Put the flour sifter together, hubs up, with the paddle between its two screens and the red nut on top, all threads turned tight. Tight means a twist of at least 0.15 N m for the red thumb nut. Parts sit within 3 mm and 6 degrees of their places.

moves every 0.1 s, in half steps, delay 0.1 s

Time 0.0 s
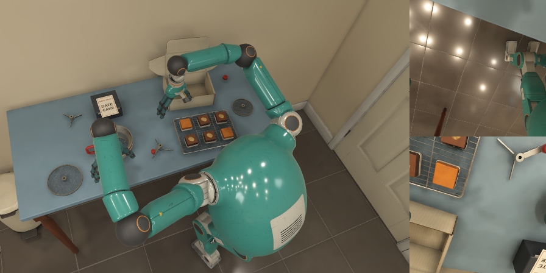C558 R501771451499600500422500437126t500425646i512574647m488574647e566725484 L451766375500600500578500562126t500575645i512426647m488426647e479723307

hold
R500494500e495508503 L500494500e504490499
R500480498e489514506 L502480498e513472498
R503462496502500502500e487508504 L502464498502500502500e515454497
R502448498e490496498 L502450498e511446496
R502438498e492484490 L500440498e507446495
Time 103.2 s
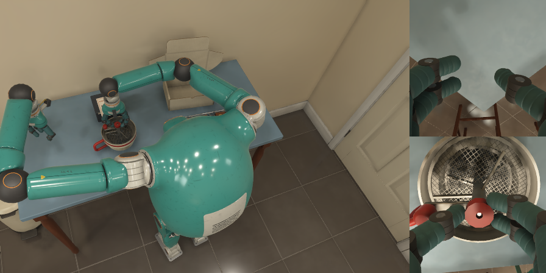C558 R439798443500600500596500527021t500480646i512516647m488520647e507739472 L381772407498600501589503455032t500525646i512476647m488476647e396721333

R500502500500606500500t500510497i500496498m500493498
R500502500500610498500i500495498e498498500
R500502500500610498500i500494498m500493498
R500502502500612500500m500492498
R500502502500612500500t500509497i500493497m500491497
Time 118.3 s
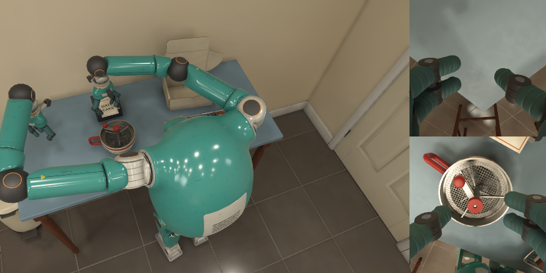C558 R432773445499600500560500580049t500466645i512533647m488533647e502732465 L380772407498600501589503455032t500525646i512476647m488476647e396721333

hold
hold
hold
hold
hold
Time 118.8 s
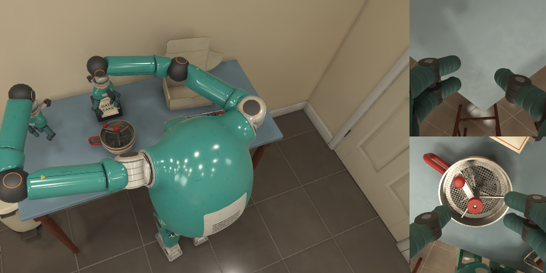C558 R432773445499600500560500580049t500466645i512533647m488533647e502732465 L380772407498600501589503455032t500525646i512476647m488476647e396721333

hold
hold
hold
hold
hold
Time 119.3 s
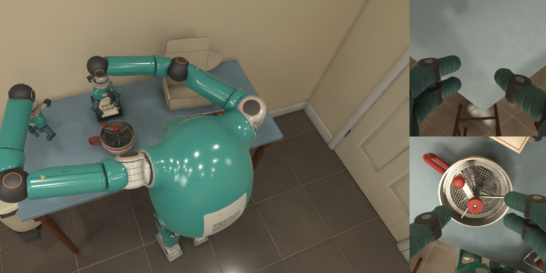C558 R432773445499600500560500580049t500466645i512533647m488533647e502732465 L380772407498600501589503455032t500525646i512476647m488476647e396721333

done
